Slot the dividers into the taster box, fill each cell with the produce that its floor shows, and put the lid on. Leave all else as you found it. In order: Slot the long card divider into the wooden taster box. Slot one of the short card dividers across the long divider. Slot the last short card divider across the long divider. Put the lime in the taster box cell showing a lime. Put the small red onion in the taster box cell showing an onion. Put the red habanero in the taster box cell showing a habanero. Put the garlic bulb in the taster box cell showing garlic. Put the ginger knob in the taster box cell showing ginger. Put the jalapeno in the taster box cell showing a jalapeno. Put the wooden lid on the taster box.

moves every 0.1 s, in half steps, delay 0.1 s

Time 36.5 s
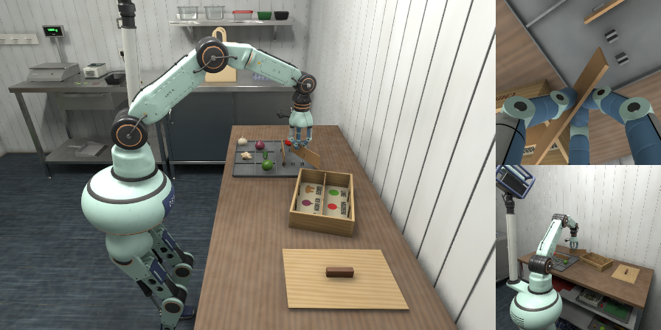C530 R549640530500600497587501550000t500491646i507504645m495504646e469548516

R500502400497464502500t500516491m514486488
R502502398496462501500
R501504397497462500500
R499502398497464500500
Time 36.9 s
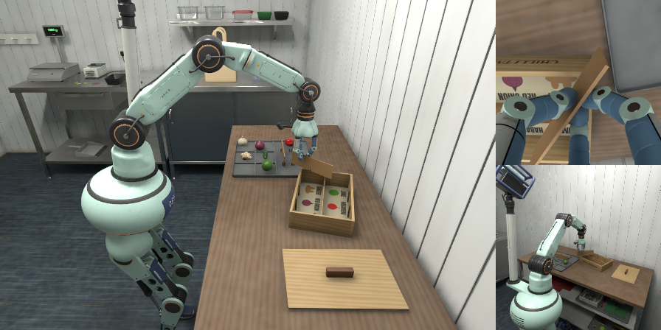C530 R549640507500600496570503572000t500491646i507504645m495504646e468545506

R500502395497464500500i488489491m514485488
R501502397497462500500
R500502400497462500500
R500502400497464500500
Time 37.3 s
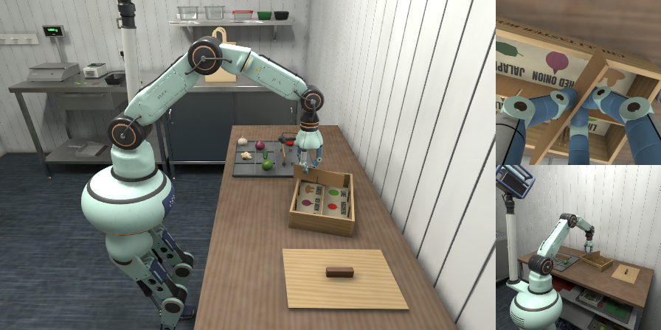C530 R549641485502600495547504588000t500491646i507504645m495504646e468545497

R500502410497468500500
R499502430499476498500
R499502457499486498500
R500500483
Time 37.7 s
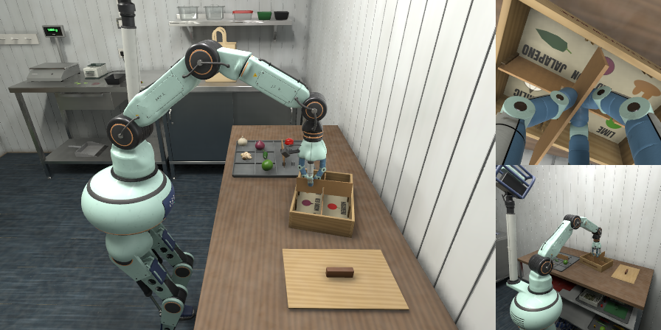C530 R549641467504600495528504596000t500491646i507504645m495504646e468546488

R500500497
hold
Ri489489492m513485488
R501502502499500498500
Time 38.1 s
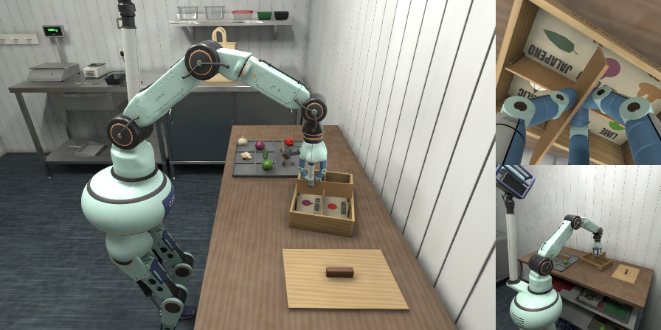C530 R549641466504600494527504596000t500491646i507504645m495504646e468546487

R503506500499500496500
R503510500501500494500
R503512500
R500512500
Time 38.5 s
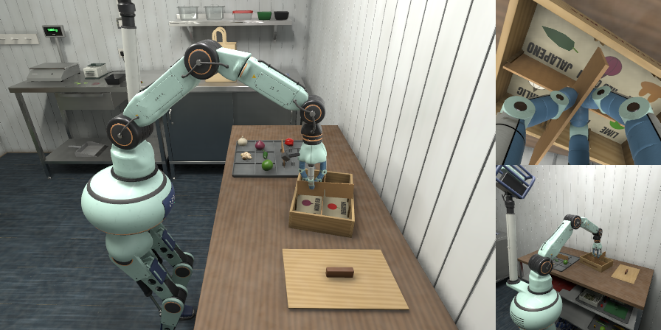C530 R550642466507600494527504596000t500491646i507504645m495504646e467546487

R497510502
R494508502
R494508502
R497510500501500502500
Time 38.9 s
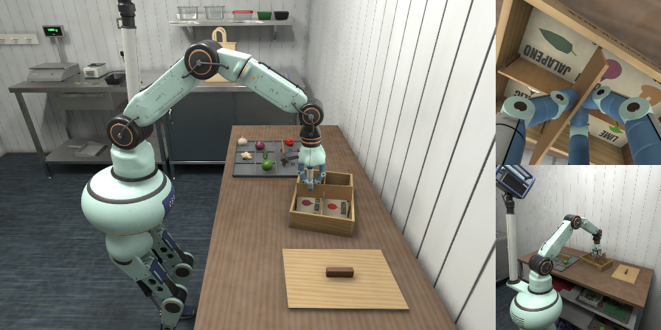C530 R549645467507600494527503596000t500491646i507504645m495504646e468546487

R502510499501500504500
R503510500502500506500t500517490i490489492m512484488
R503508500502500506500
R502510499
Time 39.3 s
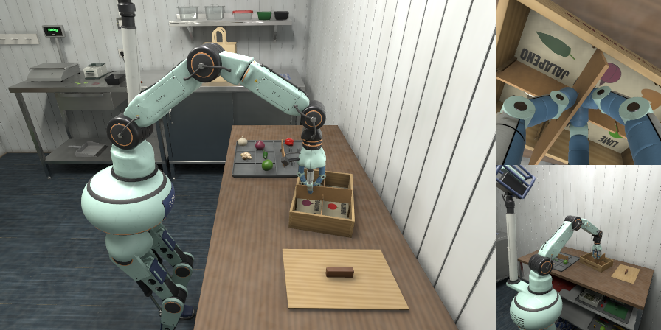C530 R549647467504600495527503596000t500491646i507504645m495504646e469548487

R503510498501500504500t500515491i484491488m517489487
R504510499
R503512500501500502500
R500510500
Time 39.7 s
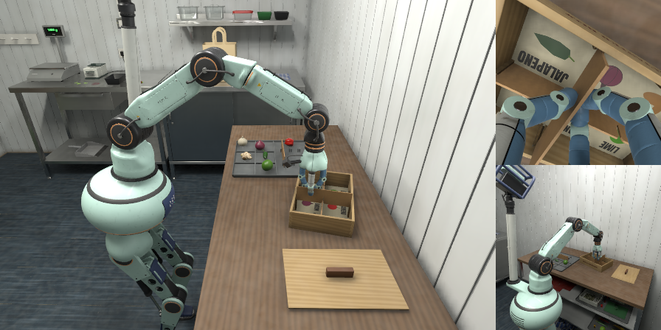C530 R550649466501600496527504596000t500491646i506504645m495504646e471551486

R499510498
R500512500
R500512500
R500512500
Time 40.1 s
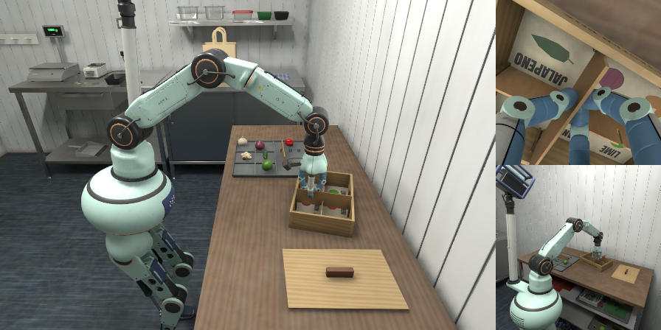C530 R550651466501600496527503596000t500491646i506504645m495504646e472552486

R500512500
R500512500
R500510500
R500510500
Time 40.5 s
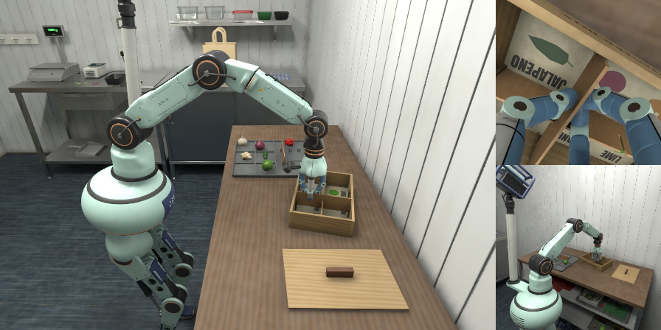C530 R550654466501600496527503596000t500491646i506504645m495504646e473553486

R500512500
R500512500
R500512500
R500510500
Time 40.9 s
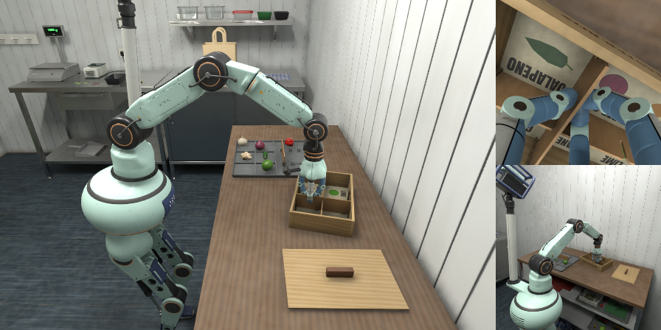C530 R550657466501600496527503596000t500491646i506504645m495504646e473554486

R500512500
R500512500
R500510500
hold
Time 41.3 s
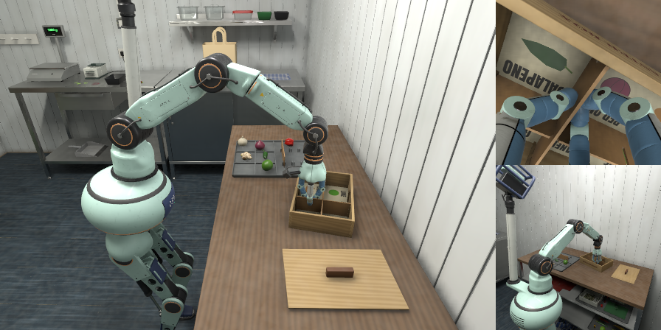C530 R550659466501600496527503596000t500491646i506504645m495504646e474555486

hold
R500502500t500508496i491494494m510493493
Rt500501500i499499500m501499500
R500500500t500498500i502501500m498501500
R500494500t500496500i503502500m497502500
R500470503t500491499i508504500m490505499
R498444511500502500500t500489500i508504501m489505500
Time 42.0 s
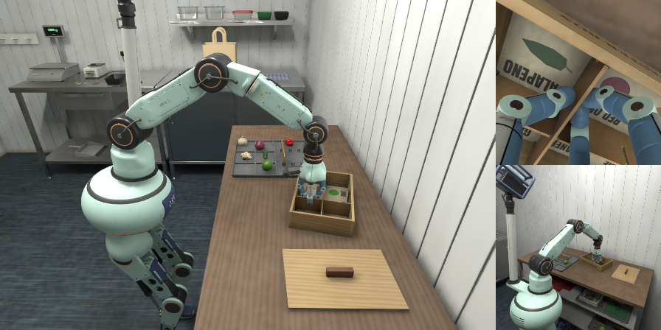C530 R550658466501600496527503596006t500487647i509506645m493506646e474555486

R497440544501516502500t500493500i507503501
R492456579501528502500t500498500i504502501
R491476602500534500500t500501500
R490492607500538500500i502501500m499500500
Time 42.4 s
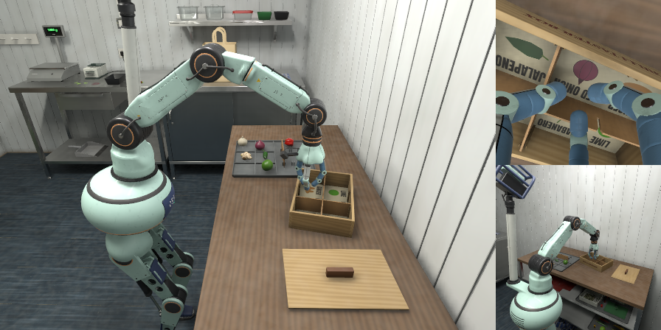C530 R548647478500600496540503592024t500479646i516510646m483511646e470549490

R490500607503540500500
R490500607503538500500i501500500
R491500609502538499500
R489500610502538499500
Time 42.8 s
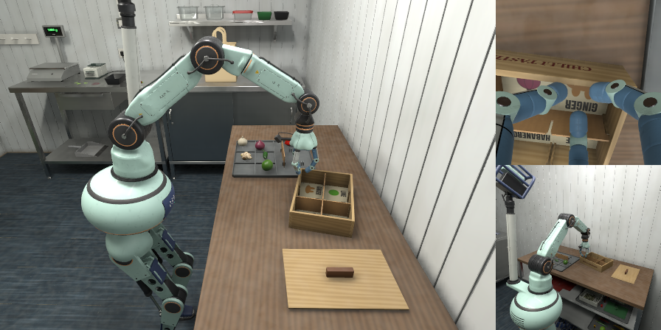C530 R546647502500600497564503576025t500480646i518510646m482510646e468545501

R490500607503538500500
R489500606503538500500
R490500607502538499500
R490500607502538499500
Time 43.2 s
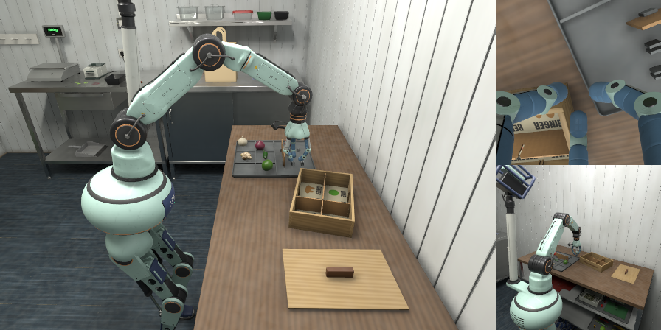C530 R543647525499600498583502555025t500480646i518510646m482510646e467545511

R490500607502540499500
R490502607502540499500
R488502608502538499500
R488500608503538500500
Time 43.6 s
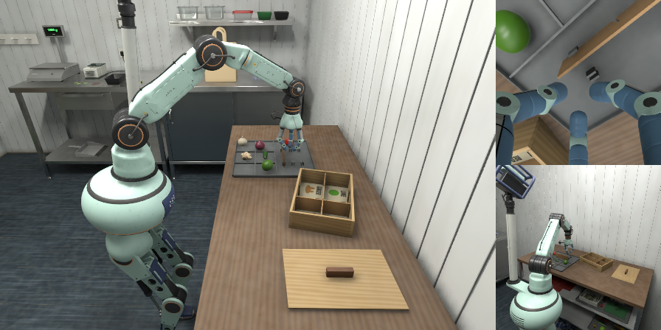C530 R541647548500600498596501529025t500480646i518510646m482510646e467547522

R490500607502538499500
R490502600502536499500
R492514576502528499500
R496522549502520499500
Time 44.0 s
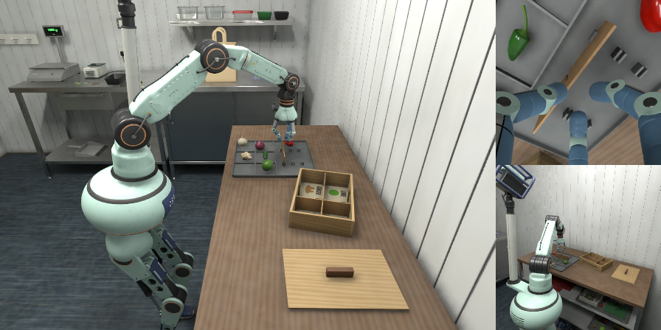C530 R539647571500600499600500502025t500480646i518510646m482510646e467552533

R499516523
R499506506
hold
hold
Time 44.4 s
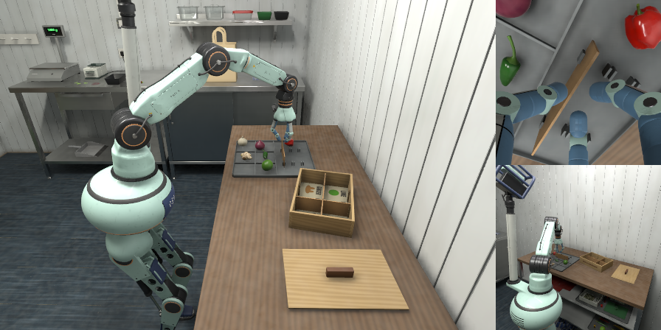C530 R538650575500600499600500496025t500480646i518510646m482510646e468555536

R500518500
R497538500
R497544500
R500534500
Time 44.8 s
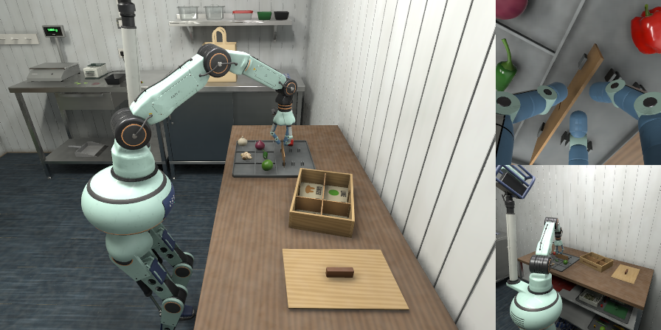C530 R538655575500600499600500496025t500480646i518510646m482510646e468556537

R502522499
hold
hold
hold
Rt500504500i496498500m504498500
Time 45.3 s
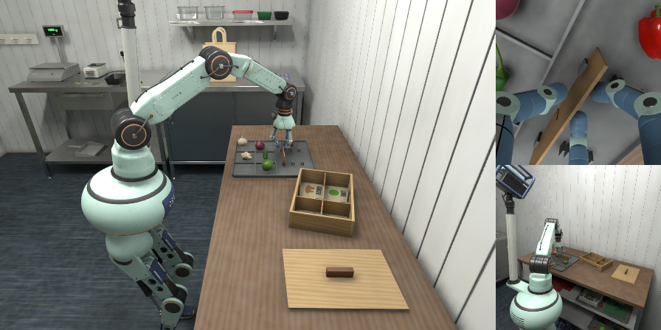C530 R538659575500600500600500496025t500480646i518510646m482510646e470558537

hold
Rt500505500i496498500m504498500
Rt500505500i496498500m504497500
Rt500504500i496498500m504497500
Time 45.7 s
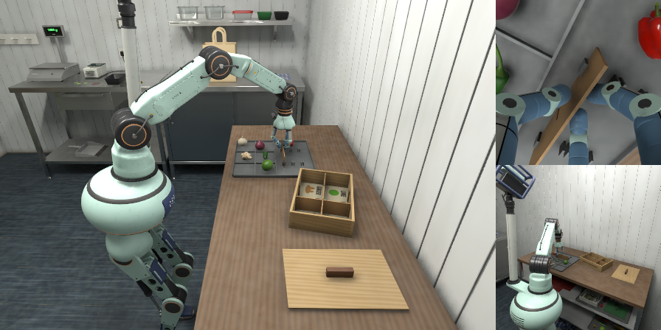C530 R538659575500600500600500496016t500484646i514508646m486508646e470558537

Rt500505500i496498500m504497500
Rt500505500i496498500m504498500
Rt500505500i496498500m504498500
Rt500499500i496497500m505497500
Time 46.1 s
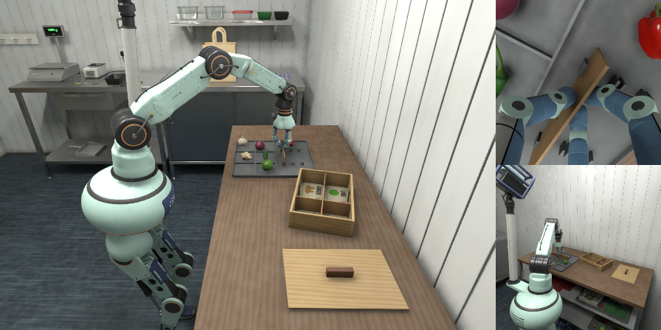C530 R538659575500600500600500496007t500489647i510506647m490506647e470558537

Ri500499500m505497500
Rm506496499
Rt500508497i493496496m507495495
Rt500514494i485492491m513492490
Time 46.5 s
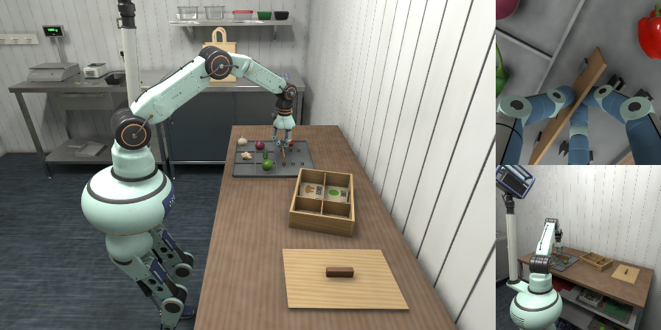C530 R538659575500600500600500496005t500487647i509505647m493505648e470558537

Rt500518491i480489487m517489486
hold
hold
R500470500
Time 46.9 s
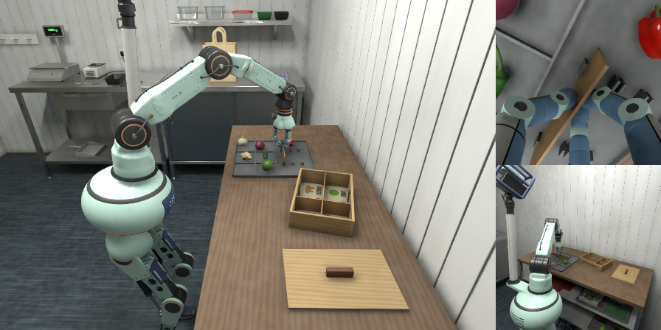C530 R538659575500600500600500496000t500491646i506504646m495504646e470558537

R500438500
R499416496
R502412486501496502500
R508436460500482503500
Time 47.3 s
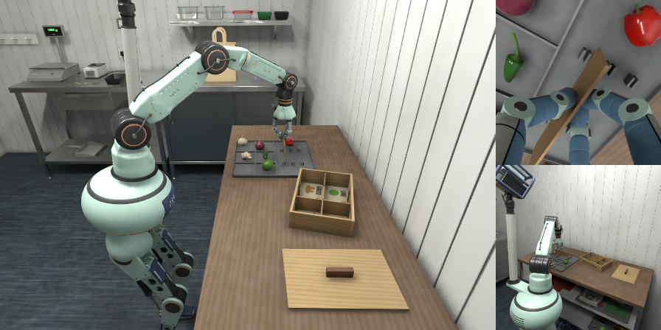C530 R538645574500600500600500496000t500491646i506505646m495504646e467553535

R512468433497470502500
R515492421498464501500
R516500418498462501500
R516502418497464500500
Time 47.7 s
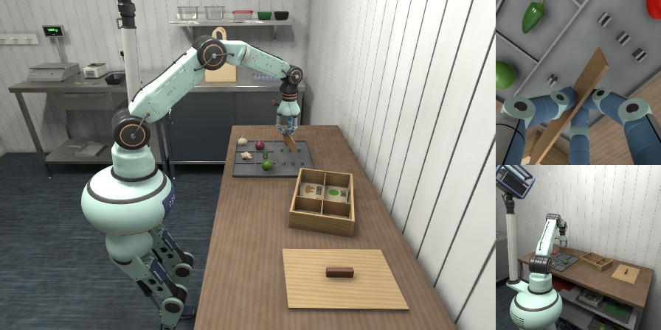C530 R541639560499600499598501519000t500491646i506505646m495504646e466548529

R516504418497464500500
R516502418497462500500m516490488
R517502417497462500500
R516502418497464500500
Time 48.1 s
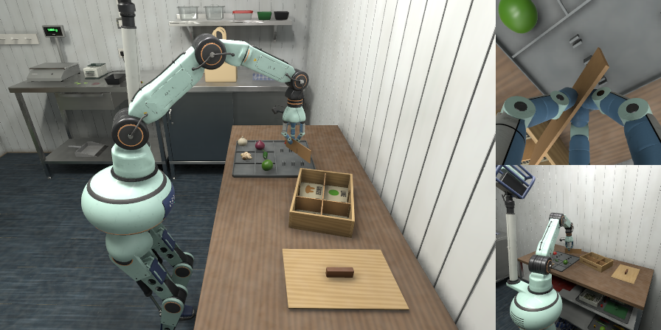C530 R544639542500600498589501545000t500491646i506505646m495504646e466546521

R516504418496464501500
R516504418497462500500
R516504418497462500500
R516502418497464500500
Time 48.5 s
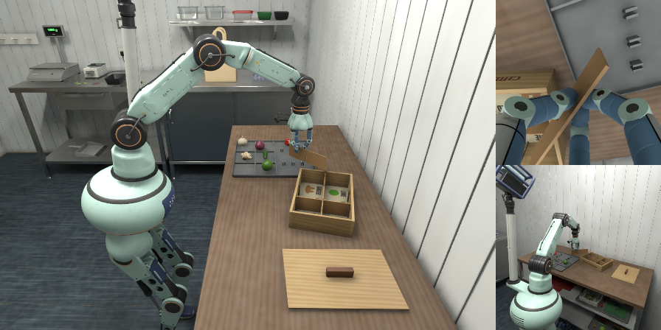C530 R548640524501600496573501568000t500491646i506505646m495505646e467545513

R516502418497464500500
R516502418497462500500
R516502418497462500500
R516504418499462498500
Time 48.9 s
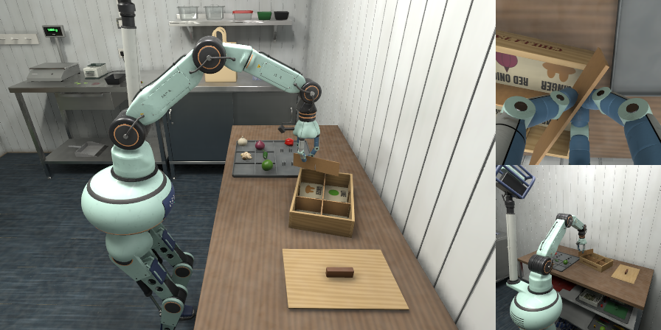C530 R552641507503600495552503586000t500491646i506505646m495505646e469546506

R515504421499464498500
R512502430499472498500
R509500447497480500500
R506500471497490500500
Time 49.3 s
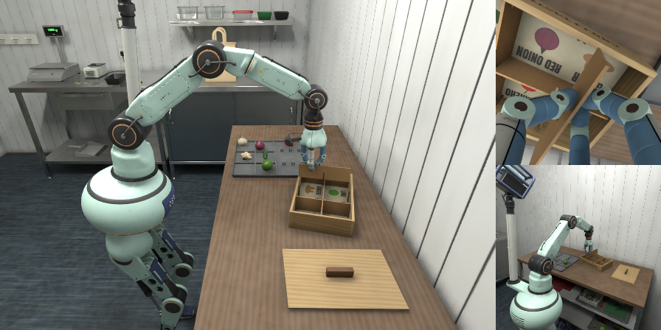C530 R555641492505600496532502595000t500491646i506505646m495505646e470548498

R503502490
hold
hold
hold
R500502500500498497500
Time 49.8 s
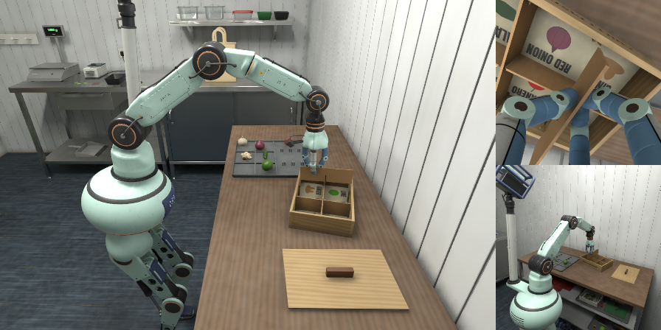C530 R555642488505600495528503596000t500491646i506505646m495505646e471549497

R500506497
R500510497
R500512500502500499500
R497512502
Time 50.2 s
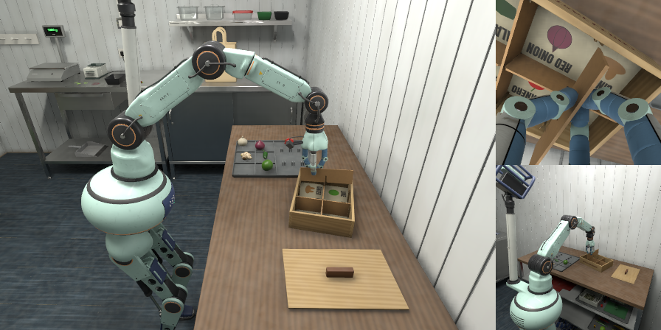C530 R555643488506600495527503596000t500491646i506505646m495505646e471548496

R494510502
R494508502
R498508501500500503500
R502510499501500504500
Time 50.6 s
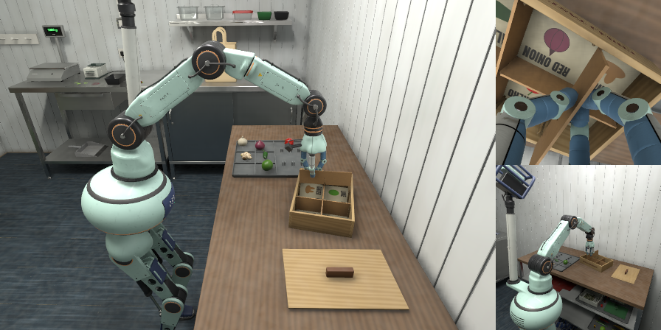C530 R555645488507600496527502596000t500491646i506505646m495505646e470548496

R502510499502500506500
R503508500502500506500
R503510500502500506500
R504510499t499516491m516491489
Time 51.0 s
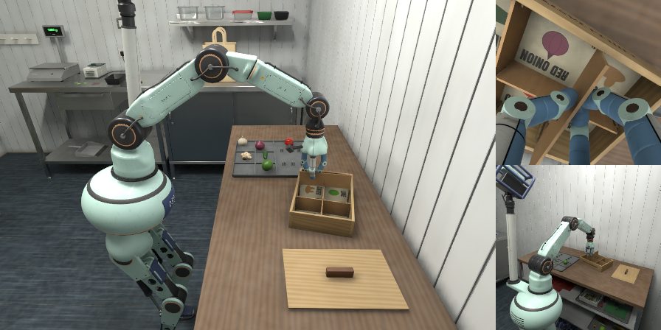C530 R555647488504600497527502596000t500491646i506505646m495505646e473551496

R502510499502500503500
R502510499
R502512499t499516491m516488487
R500512500t499516491
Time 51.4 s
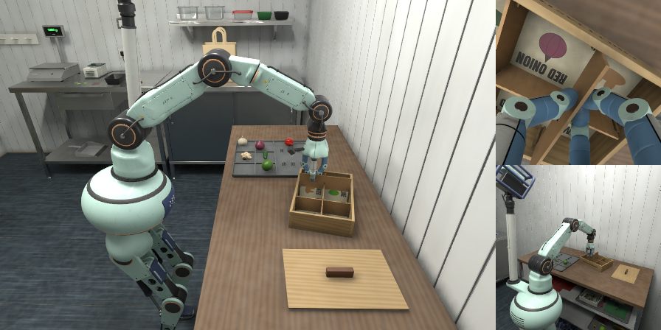C530 R555649488500600498527502596000t500491646i506505646m495505646e475554495

R500512500t499516491
R500510500t499516491
R500510500t499516491
R500512500t499516491m517489487
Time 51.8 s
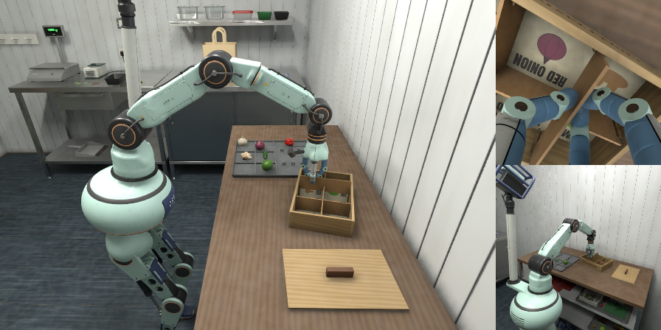C530 R555652488501600498527502596000t500491646i506505646m495505646e475555495

R500512500
R500512500
R500512500
R500512500
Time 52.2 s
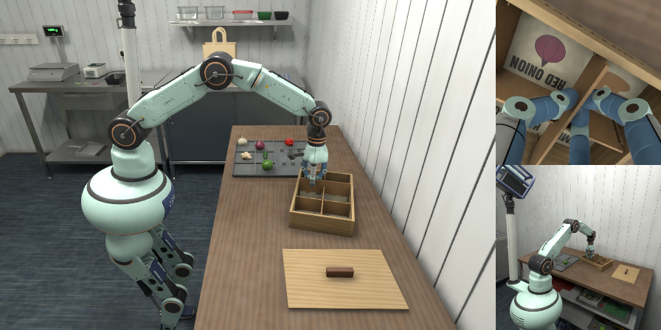C530 R555654488500600498527502596000t500491646i506505646m495505646e476556495

R500510500
R500510500
R500510500
R500512500
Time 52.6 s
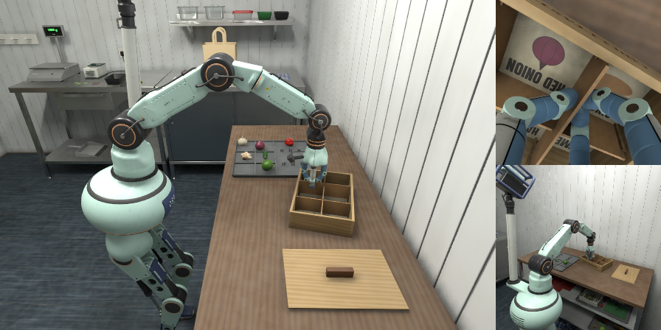C530 R555656488500600498527502596000t500491646i506505646m495505646e476557495

R500512500
R500510500
hold
hold
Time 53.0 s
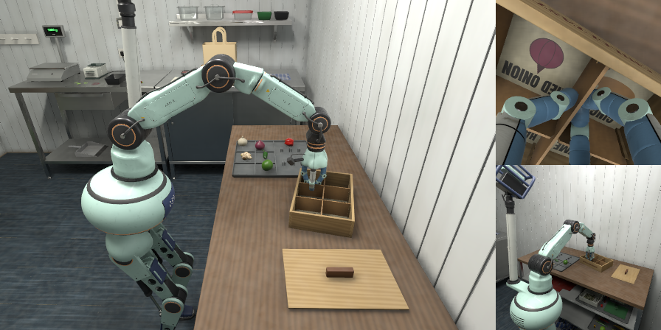C530 R555659488500600498527502596000t500491646i506505646m495505646e477558495

Rt499513493i486491491m514491490
R500500500t500505498i495496497m506496497
R500498500t500499500i501500500m499500500
R500494500t500497500i502501500m498501500
R501474502t500496499i504502499m496502499
R497450507t500485499i513507500m486507500
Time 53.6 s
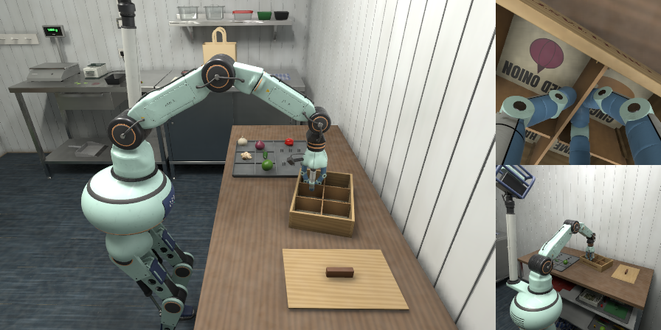C530 R555659488500600498527502596003t500489647i507506646m494506647e477558495

R478444528500502500500t500474499i523512500m476512500
R461452552500506500500t500479500i520511501
R449470570500508500500
R444490576501508502500i506503500
